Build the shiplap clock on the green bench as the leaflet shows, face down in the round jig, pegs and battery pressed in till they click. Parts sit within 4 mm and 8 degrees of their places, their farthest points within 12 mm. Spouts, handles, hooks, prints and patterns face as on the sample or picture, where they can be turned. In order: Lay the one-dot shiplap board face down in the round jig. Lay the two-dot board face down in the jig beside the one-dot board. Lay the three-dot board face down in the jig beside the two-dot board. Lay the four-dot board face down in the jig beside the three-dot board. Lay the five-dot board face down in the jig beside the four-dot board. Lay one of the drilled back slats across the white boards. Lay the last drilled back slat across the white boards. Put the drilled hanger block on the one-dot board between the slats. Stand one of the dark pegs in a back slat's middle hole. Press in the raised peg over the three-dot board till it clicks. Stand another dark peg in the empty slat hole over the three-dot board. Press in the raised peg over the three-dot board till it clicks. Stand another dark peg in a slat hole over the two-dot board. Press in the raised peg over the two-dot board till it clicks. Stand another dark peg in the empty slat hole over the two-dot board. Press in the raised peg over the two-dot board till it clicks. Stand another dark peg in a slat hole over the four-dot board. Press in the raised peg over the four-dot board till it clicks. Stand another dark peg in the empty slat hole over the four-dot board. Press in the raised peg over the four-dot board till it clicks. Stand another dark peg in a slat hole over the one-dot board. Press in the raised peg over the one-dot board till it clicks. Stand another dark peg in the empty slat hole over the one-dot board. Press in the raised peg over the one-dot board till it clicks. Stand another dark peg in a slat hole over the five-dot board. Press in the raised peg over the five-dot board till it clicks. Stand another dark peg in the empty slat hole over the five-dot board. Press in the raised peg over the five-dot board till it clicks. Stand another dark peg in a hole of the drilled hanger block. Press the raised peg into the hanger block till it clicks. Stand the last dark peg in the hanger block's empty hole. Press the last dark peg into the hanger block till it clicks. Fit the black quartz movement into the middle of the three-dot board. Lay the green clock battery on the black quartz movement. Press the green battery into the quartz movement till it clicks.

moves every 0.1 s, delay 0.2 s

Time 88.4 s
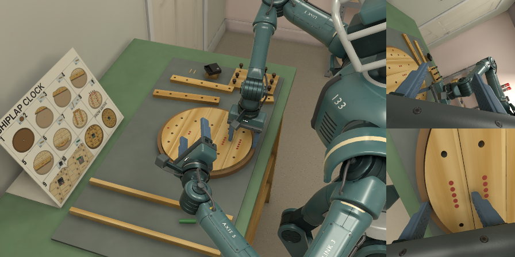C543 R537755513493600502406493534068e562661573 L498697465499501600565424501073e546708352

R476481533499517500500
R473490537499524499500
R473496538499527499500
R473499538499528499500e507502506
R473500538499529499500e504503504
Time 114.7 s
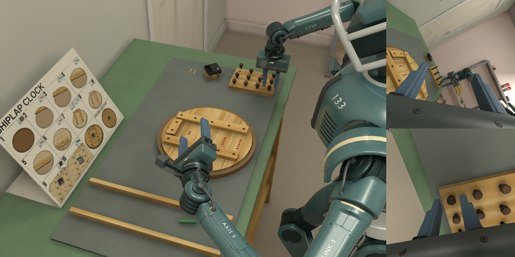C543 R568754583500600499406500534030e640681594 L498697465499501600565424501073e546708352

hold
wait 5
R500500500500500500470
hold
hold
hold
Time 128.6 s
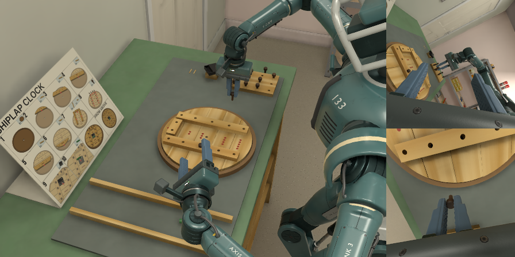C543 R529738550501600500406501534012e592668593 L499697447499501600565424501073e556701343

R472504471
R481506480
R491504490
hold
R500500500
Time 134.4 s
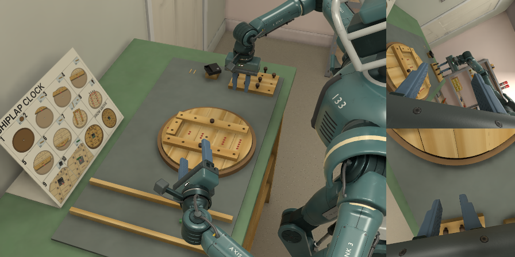C543 R541741566499600499405499533030e608672597 L499698446499501600565424501073e556700343

R539501544
R539503544
R539507544
R537514542
R527523529e522508491
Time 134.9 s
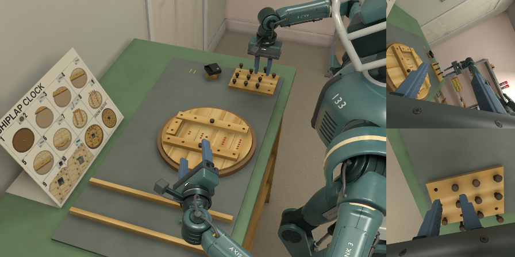C543 R562742589499600499406500533030e637680595 L499698446499501600565424501073e556700343

R516529517e509505496
R505527507e500501500
R501520502
R500510500
R500504500
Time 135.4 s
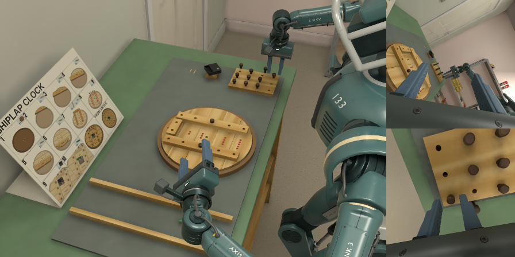C543 R574754603499600499406500533030e647683592 L499698447499501600565424501073e556700343

hold
hold
R500499500500500500470
hold
hold
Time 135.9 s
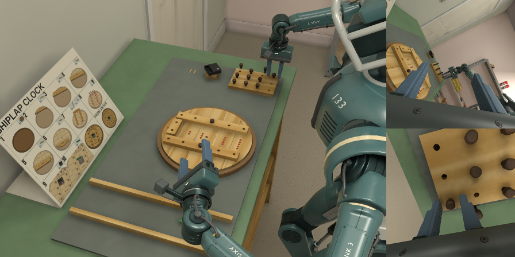C543 R574756603499600499406500533030e646682592 L499698447499501600565424501073e556700343

hold
hold
hold
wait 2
R500489500
R499477499
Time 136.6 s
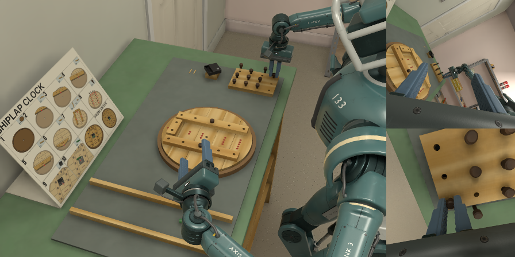C543 R574756603499600499406500533013e646683592 L499698447499501600565424501073e556700343

R494466493
R486462485
R474470473
R464482462
R460492456
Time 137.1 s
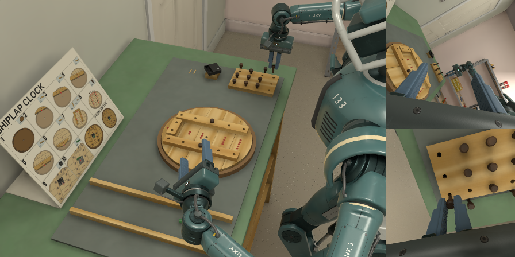C543 R570741599499600499406499533013e644681593 L499697447499501600565424501073e556700343

R459497455
R459500455
R459501455e445484502
R459501454e442483498
R459499456e440485492
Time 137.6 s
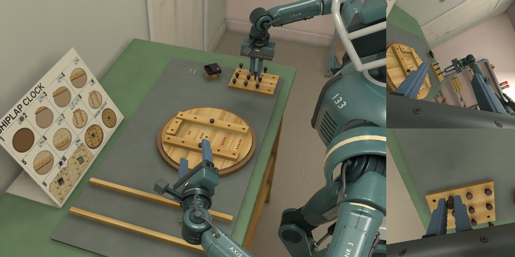C543 R551738578500600500406500533013e623676598 L499698447499501600565424501073e556700343

R459500455
R458500455
R459500454
R460500455
R460500455e450494470
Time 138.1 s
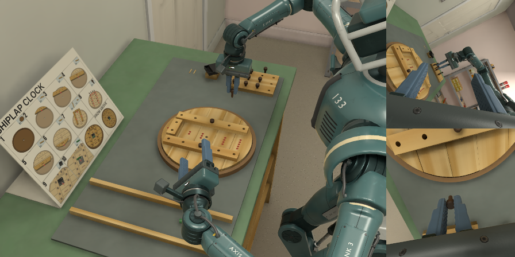C543 R529738554501600500406501534013e591669593 L499698447499501600565424501073e556700343

R459500456
R459500455
R459500455
R460500456
R463502460
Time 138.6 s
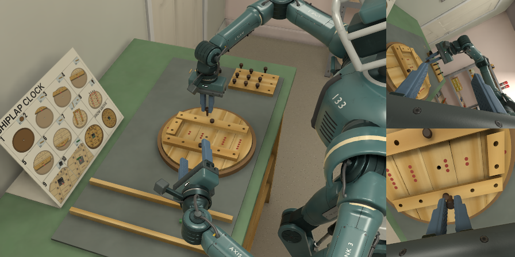C543 R507738530501600500406501534013e564668576 L499698447499501600565424501073e556700343

R471505468
R481506480
R490504491
hold
hold
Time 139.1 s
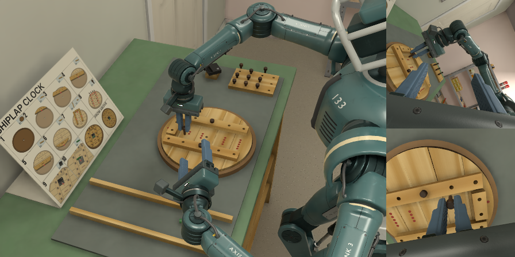C543 R490740511501600500406501533013e549671556 L499698446499501600565424501073e556700343

hold
hold
R500507500
R501513500
R501517499
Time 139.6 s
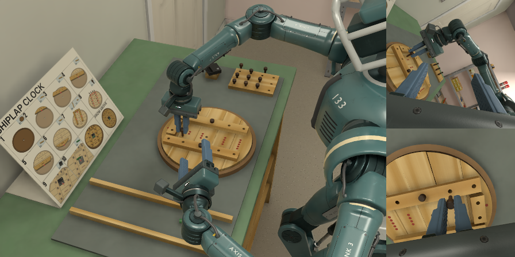C543 R489741510500600500406500533013e548672555 L499698446499501600565424501073e556700343

R500516500
R500514500
R500511500
R500509500
R501511500500500499513
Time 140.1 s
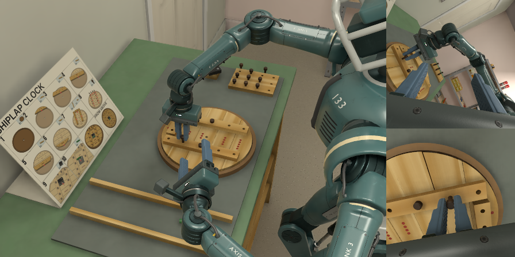C543 R489748510500600499406500533013e548676555 L499697447499501600565424501073e556700343

hold
R500506500
hold
R500497501
R500491501
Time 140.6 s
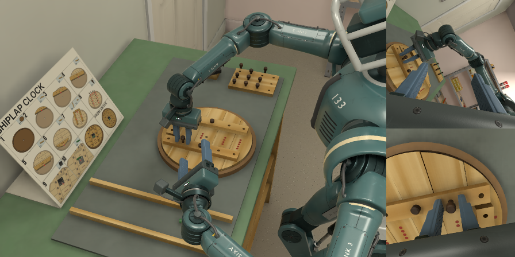C543 R490751510501600500406501533026e547677554 L499698447499501600565424501073e556700343

R500484501
R500485500
R501491500
R500496500
hold
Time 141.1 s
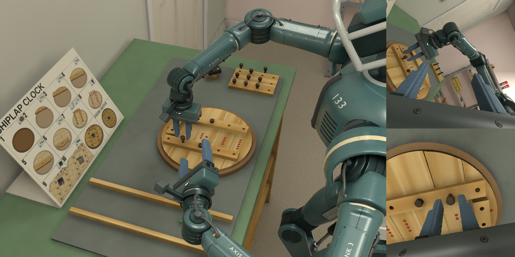C543 R490746510501600499406501533026e548675555 L499697446499501600565424501073e556700343

hold
R500500499500500500474
hold
hold
hold
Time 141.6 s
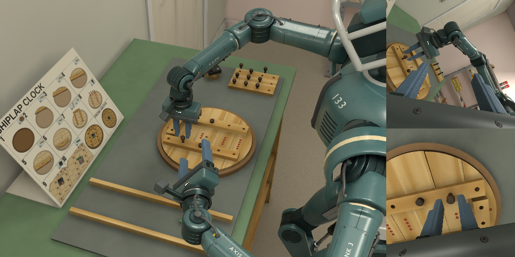C543 R490745510501600499406501534015e548674555 L499698447499501600565424501073e556700343

hold
hold
R500501500
R500506500
R500511500
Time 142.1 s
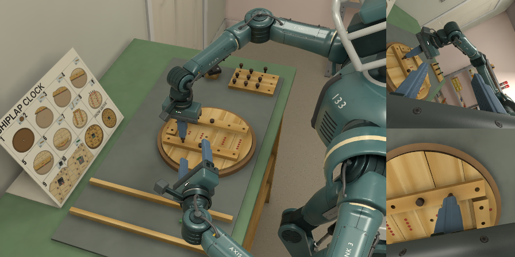C543 R490745510501600499406501534000e548674555 L499698447499501600565424501073e556700343

R500513500
R501516501
R501519501
R501523501
R502523501
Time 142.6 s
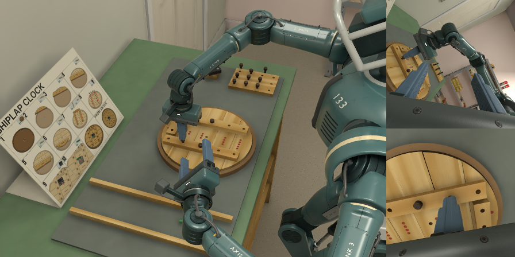C543 R489748510500600499406500534000e548676555 L499697446499500600565424501073e556700343

hold
hold
R501504501
R503493503e502492504
R513481515e510482518
R524474528500500500530e521480534 L501499500
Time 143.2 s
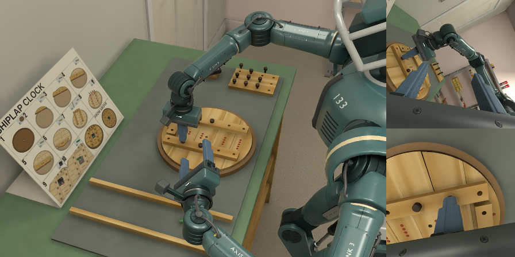C543 R490750510500600500406500533000e548677555 L499698446499501600565424501073e556700343

R534482539e530485543
R537490543
R539497545
R539499545500500500500
R540500546
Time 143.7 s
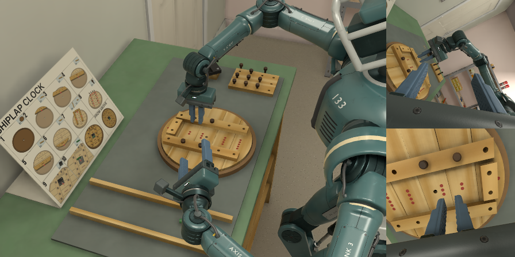C543 R503742525500600500406501533020e560669572 L499698447499501600565424501073e556700343

R539500545
R539500545
R540500546
R540500546e555504520
R539500545e555506515
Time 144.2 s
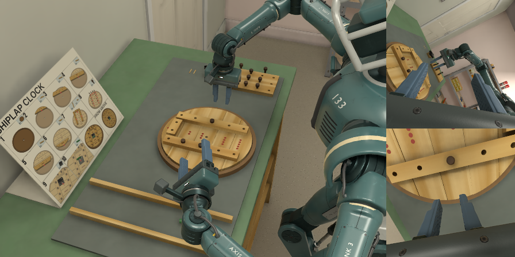C543 R524741549500600499406500533030e585670590 L499697446499501600565424501073e556700343

R539501545e555507510
R539503545
R539507544
R537513542
R527522530
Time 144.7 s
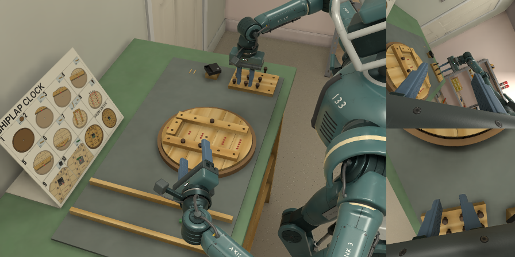C543 R545742573500600499406500533030e615674598 L499698447499501600565424501073e556700343

R515529517
R507528507
R502520502
R500511500
hold
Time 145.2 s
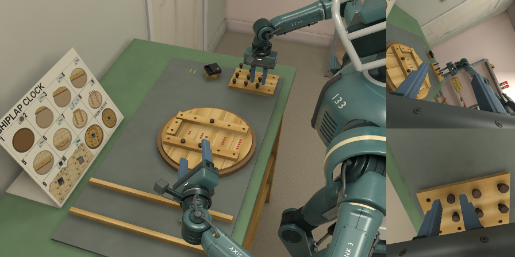C543 R557753587500600499406500533030e629678597 L499698447499501600565424501073e556700343

hold
hold
R500500500500500500470
hold
R500500500
hold
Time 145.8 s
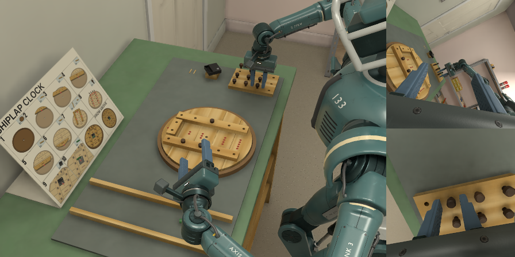C543 R557756587500600499406500533028e628678597 L499697447499501600565424501073e556700343

hold
hold
hold
hold
R500489500
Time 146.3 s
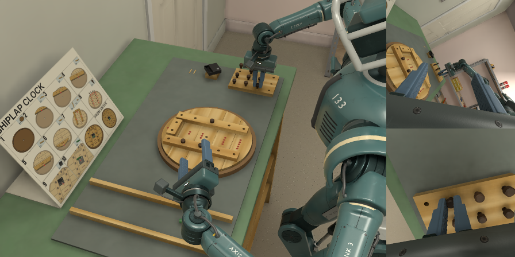C543 R557756587500600499406500533012e628678597 L499697447499501600565424501073e556700343

R499476499
R492465494
R483463486
R470471475
R459483466e452485502
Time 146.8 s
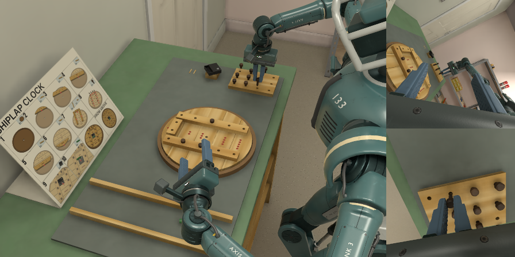C543 R556747586500600499406500533012e629678597 L499697447499501600565424501073e556700343

R453492461e442481498
R452497461
R452500461
R453501461
R453500460
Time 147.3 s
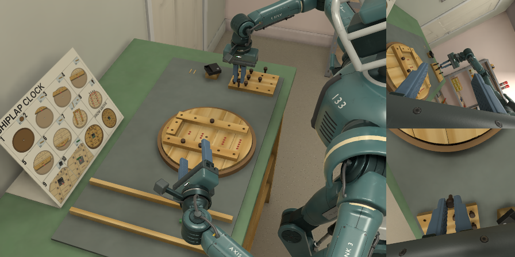C543 R533738567501600500406501533013e597669595 L499698447499501600565424501073e556700343

R453500460
R455501462
R457501464
R466503472
R477505481
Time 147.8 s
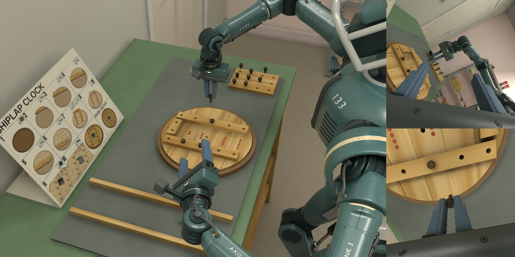C543 R510738548501600500406501533013e574668584 L499698447499501600565424501073e556700343

R489504491e489500490
R496501498e496497496
hold
hold
hold
